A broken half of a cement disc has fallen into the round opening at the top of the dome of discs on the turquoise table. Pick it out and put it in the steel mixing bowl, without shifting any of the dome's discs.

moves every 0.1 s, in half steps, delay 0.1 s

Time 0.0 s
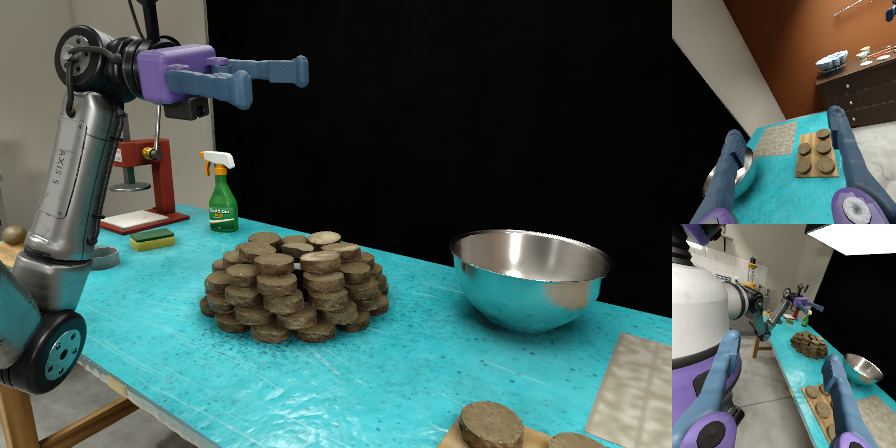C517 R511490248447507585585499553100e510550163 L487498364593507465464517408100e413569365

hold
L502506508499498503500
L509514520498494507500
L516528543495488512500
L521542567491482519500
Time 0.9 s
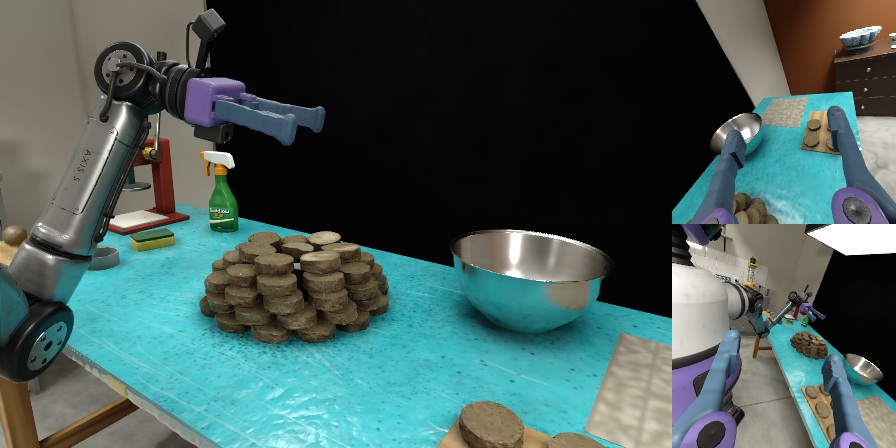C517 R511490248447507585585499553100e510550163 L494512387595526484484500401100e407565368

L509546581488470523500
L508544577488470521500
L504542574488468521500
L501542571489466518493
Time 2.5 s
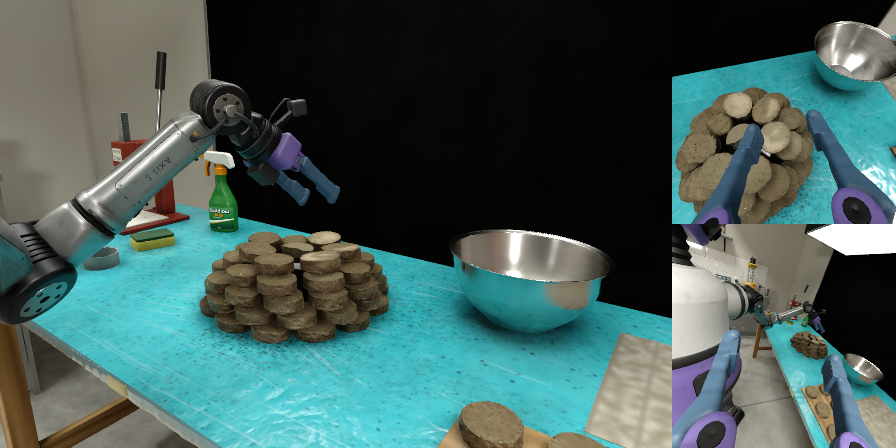C517 R511490248447507585585499553100e510550163 L492544439555568548578479441055e406553379

L491524532492462507500
L493522530494464506494
L491522526493464504500
L491520524493462504500
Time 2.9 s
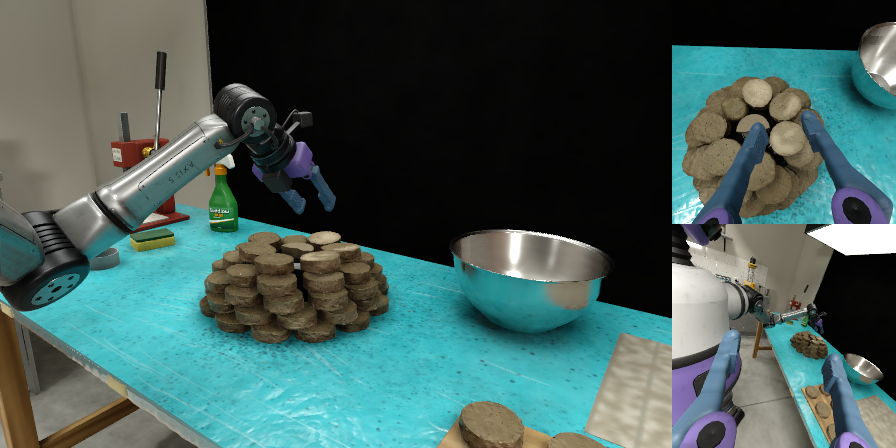C517 R511490248447507585585499553100e510550163 L490549446537574557592480466043e409550382

L493520523493462504500e516478518
L492520521495464504500e504458526
L491518519495464504500e497444530
L491518518495462504500e505446528
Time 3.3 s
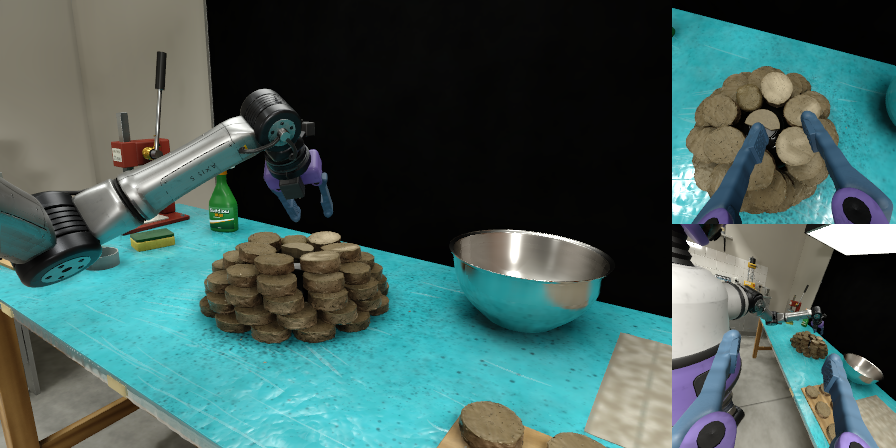C517 R511490248447507585585499553100e510550163 L489553451517577561598482495043e411541387

L492518515495462504500e511442528
L494518514492464502500e513430529
L494516514492464502500e519432526
L493516513495464504500e531450519
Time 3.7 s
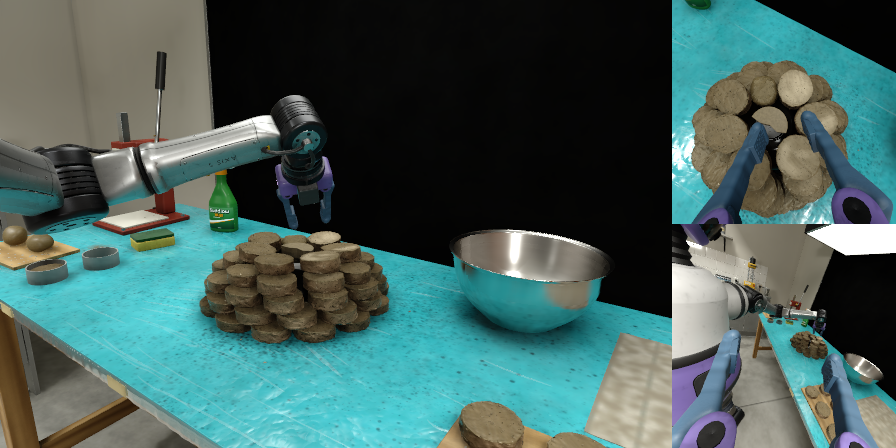C517 R511490248447507585585499553100e510550163 L487557454498580560596485524043e414527393

L491516511495462504500e539476511
L493514511495462504500e547496504
L495514510495464506500e554508500
L494516508495464506500e556510497
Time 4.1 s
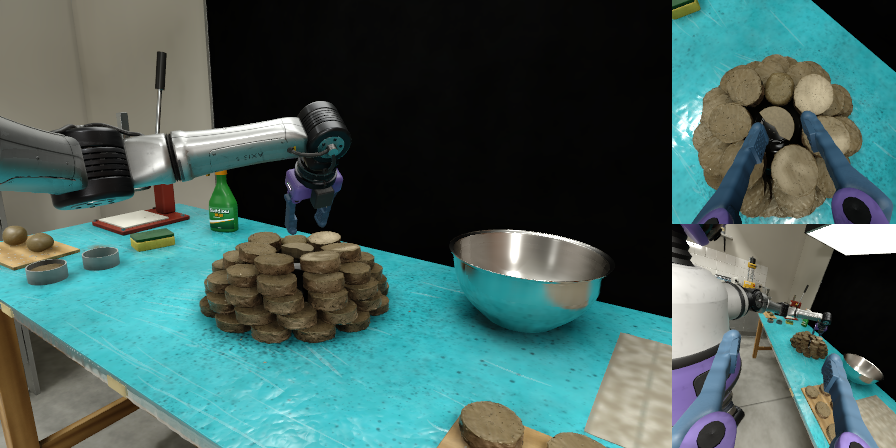C517 R511490248447507585585499553100e510550163 L485560457478582553586490551043e425525395

L495514506495466506500e553508496
L495512506495470506500e549504495
L497510503497478505500e539502496
L499506503499486504500e524498497
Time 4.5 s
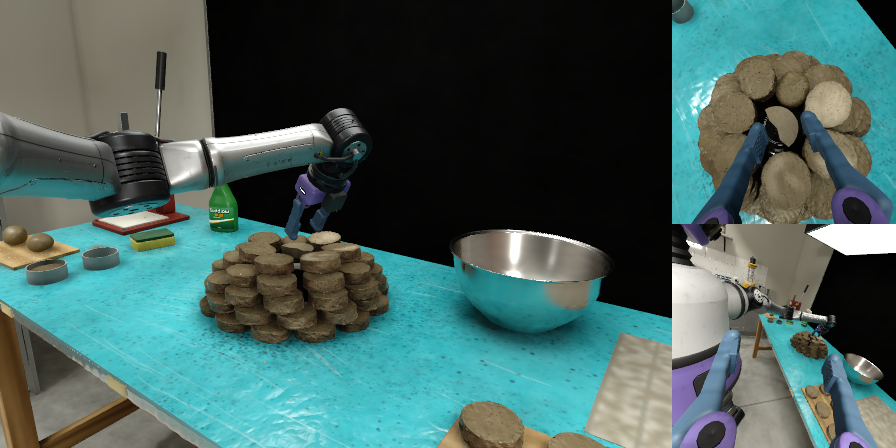C517 R512491248447507585585499553100e510550163 L484563458464582544572495569043e435526394

L500502500501492502500
hold
hold
L500502500
L500512500
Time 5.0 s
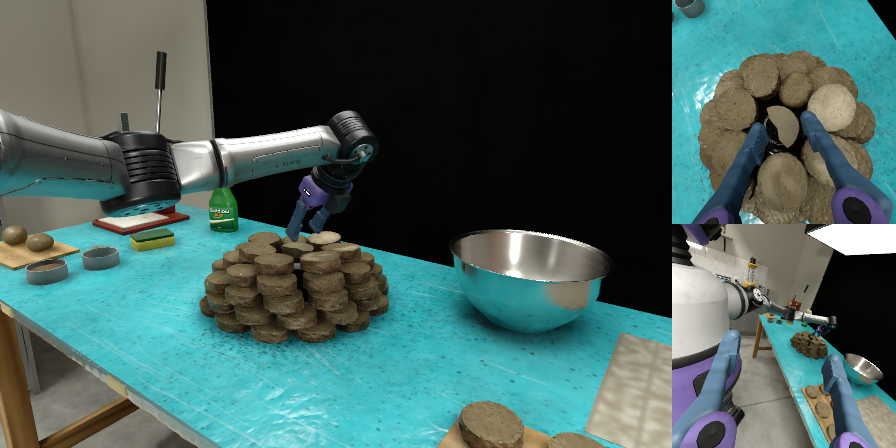C517 R511490248447507585585499553100e510550163 L484564458461582543570495572043e437526393

L500524500e498500501
L502530499e499494503
L500528500e499494503
L500522500e499494503
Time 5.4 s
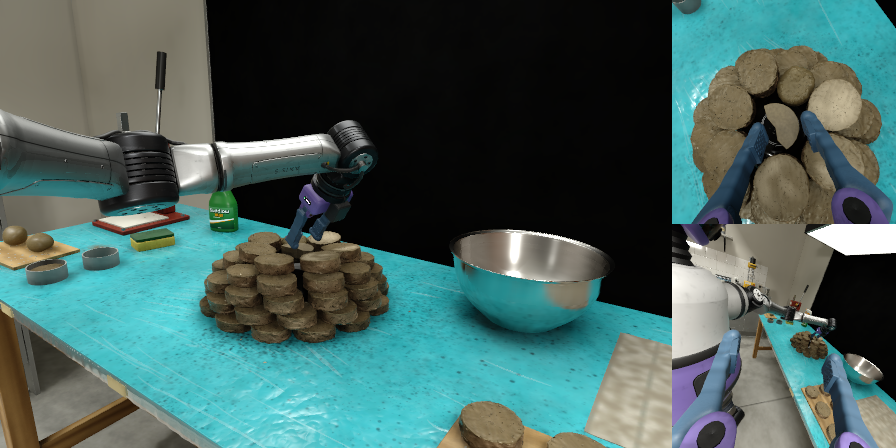C517 R511491248447507585585499553100e510550163 L484569458461582543570496572043e436525394

L500518500
L500512500
L499508498
hold
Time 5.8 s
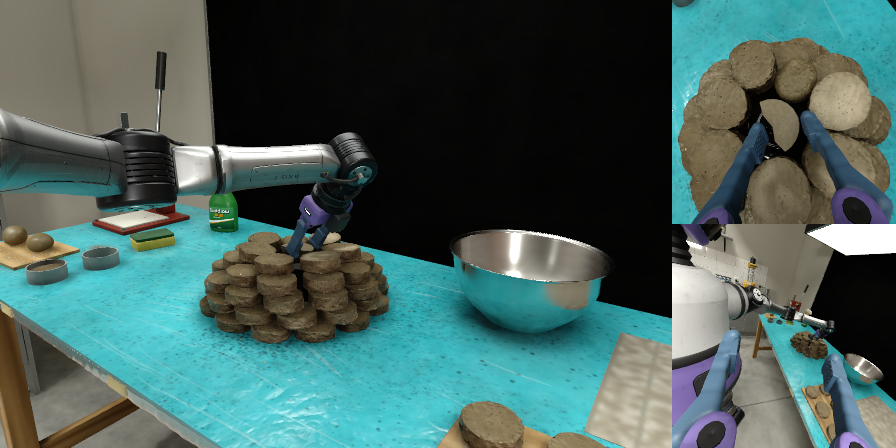C517 R511491248447507585585499553100e510550163 L484572458461582543570496572043e436525394

hold
L500500500500500500460
L500500500500500500460
L500500500500500500460
L500500500500500500463
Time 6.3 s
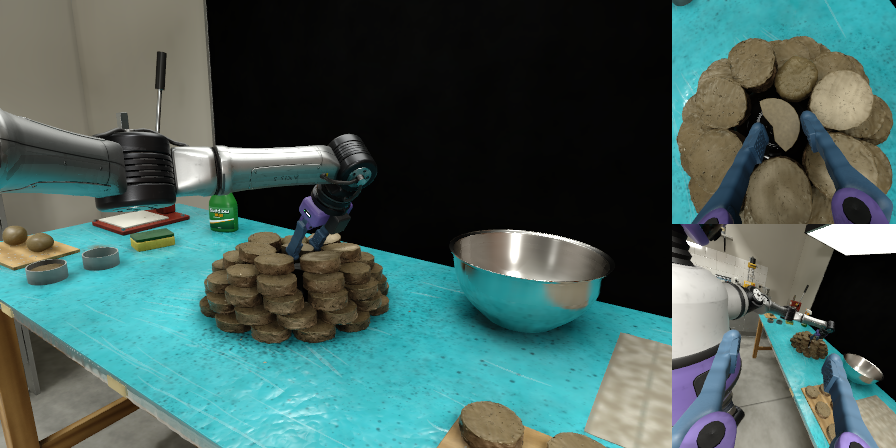C517 R511490248447507585585499553100e510550163 L484572458461582543570495572036e436525394

hold
hold
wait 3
L500490500
L500480500
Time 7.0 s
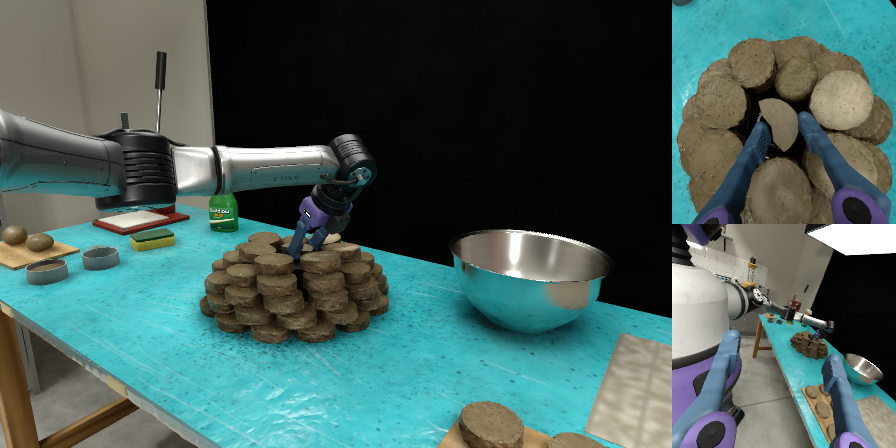C517 R511490248447507585585499553100e510550163 L484572458461582543570495572036e436525394

L500464500
L502454499
L508450498500502500500
L519452494500506500500
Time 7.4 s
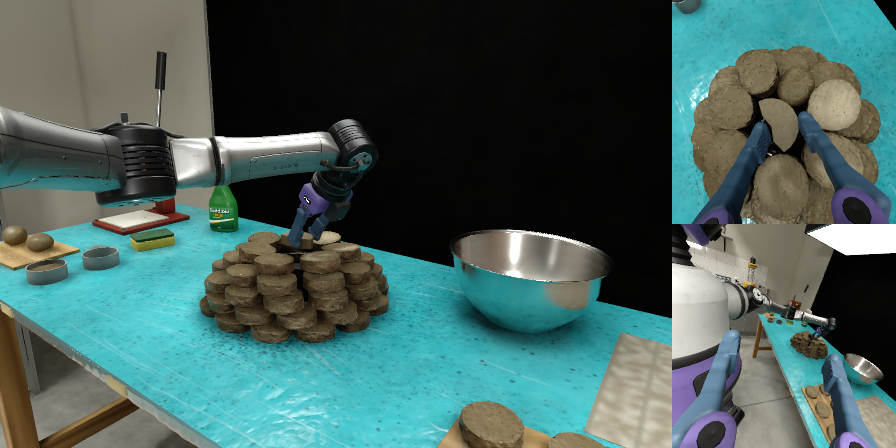C517 R511490248447507585585499553100e510550163 L484564458462582543570495571036e436522394

L539462485498518501500e515486502
L560474479499528503500e520488498
L566482477501534502500
L564488478500536500500
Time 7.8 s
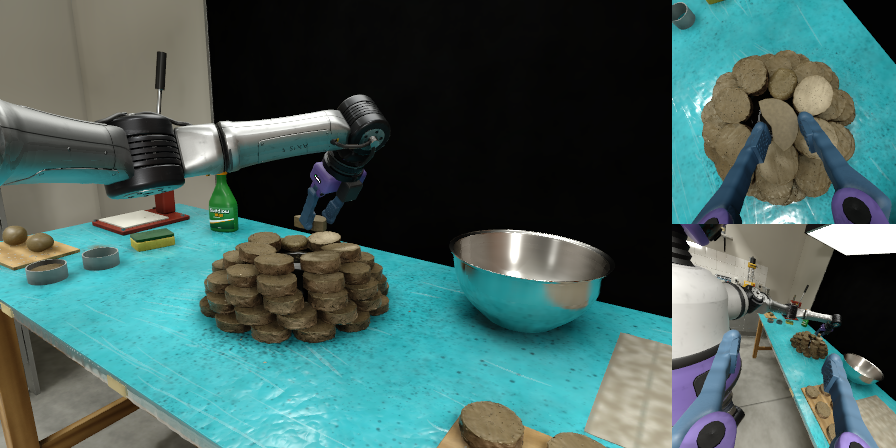C517 R511490248447507585585499553100e510550163 L494556454468582548580497560036e440520394

L557494482500536500500
L555494483500536500500
L555496481498536501500
L553496481497534499500
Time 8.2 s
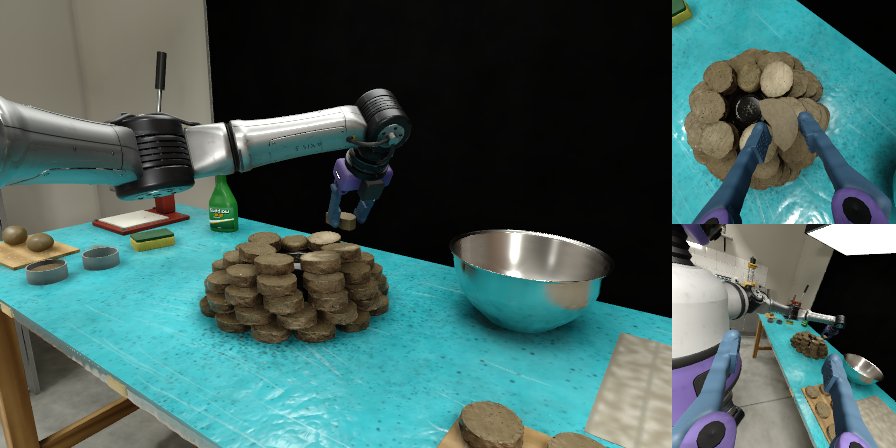C517 R511490248447507585585499553100e510550163 L507555450482582555594497535036e443521393

L551498482497534499500
L549498482496536499500
L549498482494536500500
L549498482494534500500
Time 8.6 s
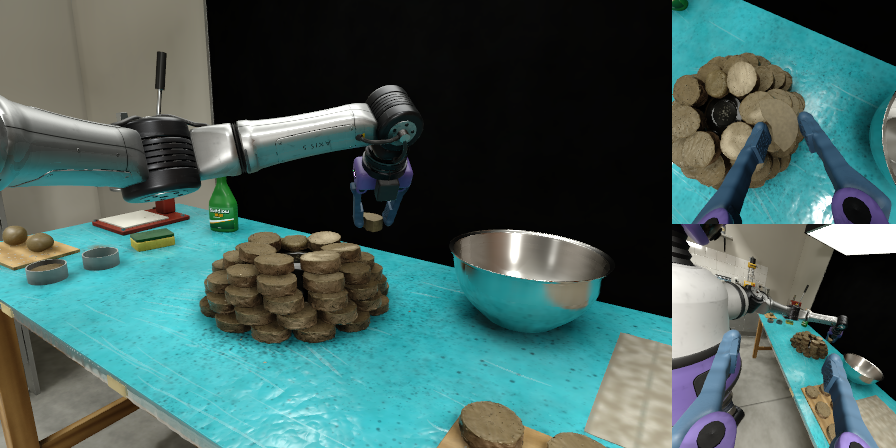C517 R511491248447507585585499553100e510550163 L518554446497584555600498509036e445521393

L548498481494534502500
L546498481494534502500
L549498482494536500500
L548500481494536502500
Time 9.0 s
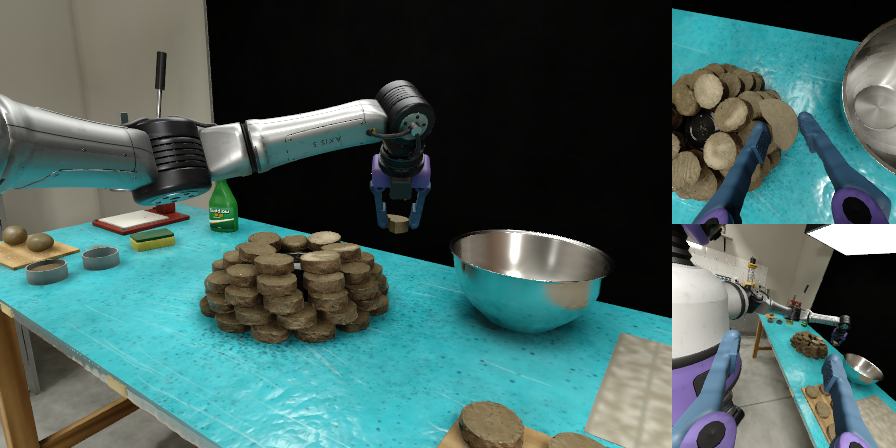C517 R511491248447507585585499553100e510550163 L529554442510586550599499483036e449522392

L548500481496534501500
L548498481496534501500
L548498481495534504500
L552498479495534504500
